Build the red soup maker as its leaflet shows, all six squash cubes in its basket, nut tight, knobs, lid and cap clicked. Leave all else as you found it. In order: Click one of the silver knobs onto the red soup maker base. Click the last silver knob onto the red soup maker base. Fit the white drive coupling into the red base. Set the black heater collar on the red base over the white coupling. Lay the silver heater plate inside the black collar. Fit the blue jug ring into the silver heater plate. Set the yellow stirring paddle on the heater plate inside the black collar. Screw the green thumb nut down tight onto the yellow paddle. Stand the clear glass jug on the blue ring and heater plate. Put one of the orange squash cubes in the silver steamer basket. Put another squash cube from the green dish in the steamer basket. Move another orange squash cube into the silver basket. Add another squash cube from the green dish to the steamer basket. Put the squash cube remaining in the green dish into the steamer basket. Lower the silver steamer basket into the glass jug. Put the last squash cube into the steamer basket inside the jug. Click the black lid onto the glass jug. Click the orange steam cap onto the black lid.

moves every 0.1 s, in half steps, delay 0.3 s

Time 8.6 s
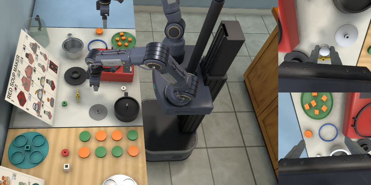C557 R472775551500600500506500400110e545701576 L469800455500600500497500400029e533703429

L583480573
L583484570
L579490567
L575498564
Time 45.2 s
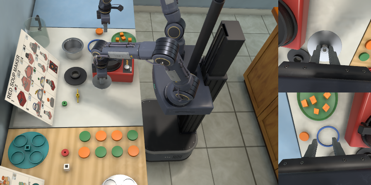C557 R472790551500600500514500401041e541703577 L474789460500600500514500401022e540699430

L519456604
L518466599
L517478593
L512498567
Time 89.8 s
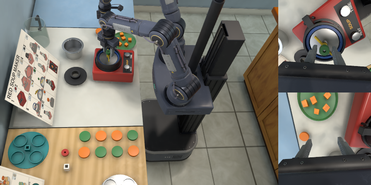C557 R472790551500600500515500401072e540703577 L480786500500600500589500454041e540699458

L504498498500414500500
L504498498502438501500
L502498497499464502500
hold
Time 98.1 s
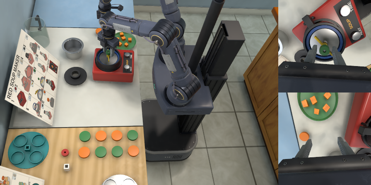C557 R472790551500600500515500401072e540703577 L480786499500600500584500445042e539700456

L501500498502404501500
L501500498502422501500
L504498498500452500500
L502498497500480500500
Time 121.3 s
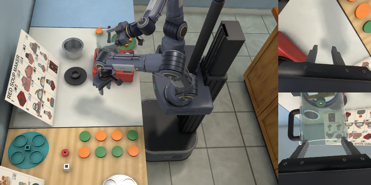C557 R476755496419557513491510401090e555691554 L478790441500600500433500425039e545700416

R505504514
R505502506
R503498502500500500500
hold
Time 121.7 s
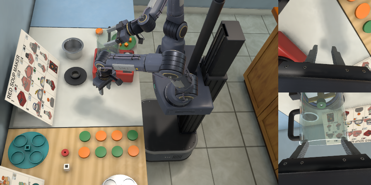C557 R477757500418557507491500400090e558691559 L478790441500600500433500425039e545700416

hold
hold
R503502500
R504508501
R503506502
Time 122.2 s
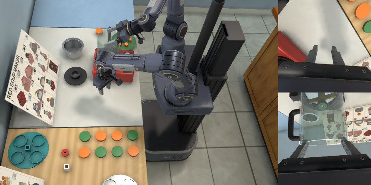C557 R477757500419558507491500400090e558691559 L478790441500600500433500425039e545700416

hold
hold
R504502501500500500490
R504502501500500500490
R504502501502500501490
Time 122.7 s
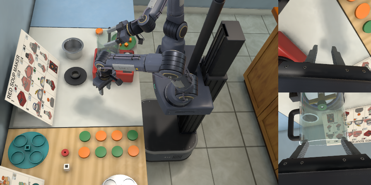C557 R477758500418557507491500400091e558691558 L478790441500600500433500425039e545700415

R504502501502502501493
R502500501500500500497
R502500501
R502488501
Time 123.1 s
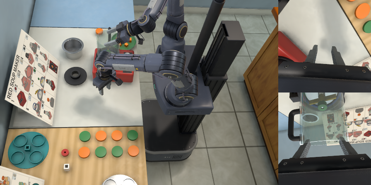C557 R477758500418557508491500400080e558691558 L478790441500600500433500425039e545700416

R503464502
R504446508500502497460
R506444522499502494460
R510458550498500489460
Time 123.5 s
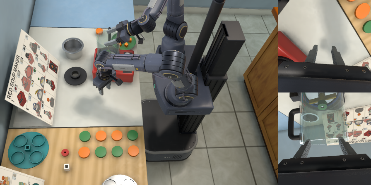C557 R477757500418557507491500400078e558691559 L478790441500600500433500425039e545700416

R515476584498502483460
R518494606497502478473
R520510610498502473500
R521520608497502470500
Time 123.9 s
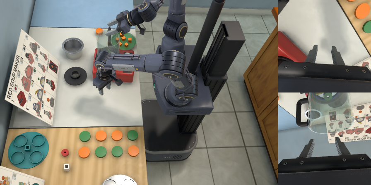C557 R478747507422562507490500400051e564692565 L478790441500600500433500425039e545700416

R522528607497502468500
R523542602496504465500
R521560591496504465500
R519578577496502465500
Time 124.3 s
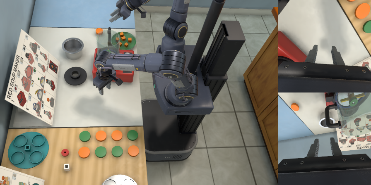C557 R482751534439579507489500401031e581696576 L478790441500600500433500425039e545700415

R519592567495502464500
R517600553495504464500
R516602539495504466500
R516606529496502469500
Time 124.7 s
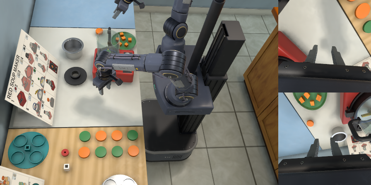C557 R486767551462592505487500401031e580695575 L478790441500600500433500425039e545700416

R514610521496502469500
R512610514496502472500
R508604509497502478500
R508588506498502483500
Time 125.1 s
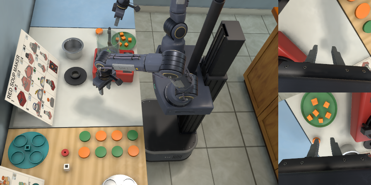C557 R488787558483598502485500401031e570693570 L478790441500600500433500425039e545700416

R506564502498502489500
R506536499
hold
R503500500
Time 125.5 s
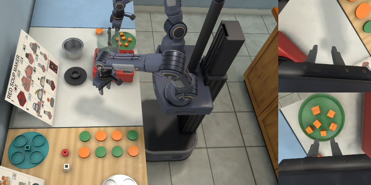C557 R490809559500600500483500401031e546696565 L478790441500600500433500425039e545700416

R500498500
hold
R502506501
R504522505500502500500
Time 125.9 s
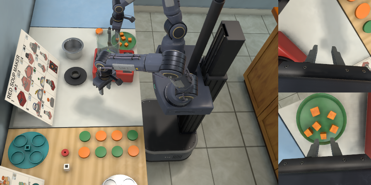C557 R490811559500600500483500401031e545696564 L478790441500600500433500425039e546700416

R504534505
R504538505500502500500
R503536502
R503532502
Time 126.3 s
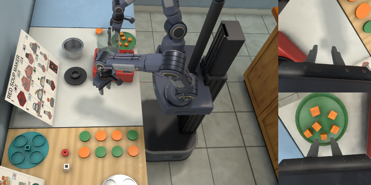C557 R490814560500600500482500402031e543697564 L478790441500600500433500425039e545700416

R503520500
hold
hold
R501498498500500500469
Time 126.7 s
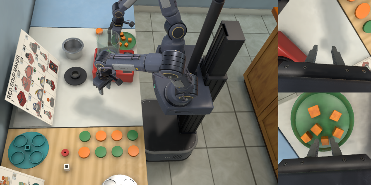C557 R490822561500600500482500402031e536700563 L478790441500600500433500425039e545700416

hold
hold
R502498501
hold
